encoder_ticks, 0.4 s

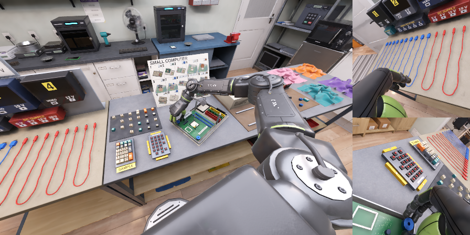R joints 84 53 -106 78 -50 61 94, 482 -258 38, 0 -1 -100, -8 100 -1, 19, tips 14 27 124, 24 61 126, 5 60 126, -10 43 56, -22 42 51. L joints -11 66 40 129 55 -104 48, 349 469 220, 0 0 -100, -82 -57 0, 96, tips 15 12 123, 21 -106 124, 4 -106 125, -13 -107 122, -28 -104 102. Torso joints 464. Base. Head -28 48. Camera 92 -37 571, 59 -32 -74, -47 -88 0
3008,2646,846,2932,1481,2745,3116,19,14,27,124,24,61,126,5,60,126,-10,43,56,-22,42,51,1918,2804,2508,3516,2670,868,2591,96,15,12,123,21,-106,124,4,-106,125,-13,-107,122,-28,-104,102,464,0,0,2048,1729,2593

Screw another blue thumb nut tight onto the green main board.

2992,2479,864,2720,1447,3073,2705,28,15,26,125,23,68,125,7,68,125,-10,41,62,-22,40,57,1918,2804,2508,3515,2670,867,2590,96,15,12,123,21,-106,124,4,-106,125,-13,-107,122,-28,-104,102,464,0,0,2048,1729,2593
